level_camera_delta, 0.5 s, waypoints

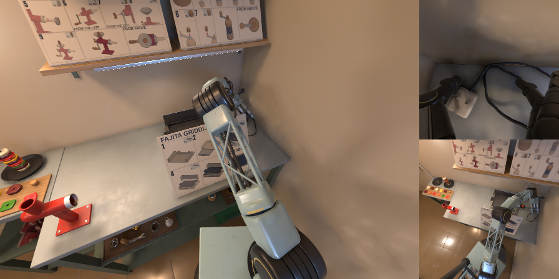R 233 672 945, 54 82 21, 38 -1 -93, 117, tips 0 -72 176, 30 125 157, 0 69 178, -30 125 157. Base. Camera 703, 0 72 69, 100 0 0

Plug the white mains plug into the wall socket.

R472501497500495500500t500500500i500501500m500500500r500500500 B500500500
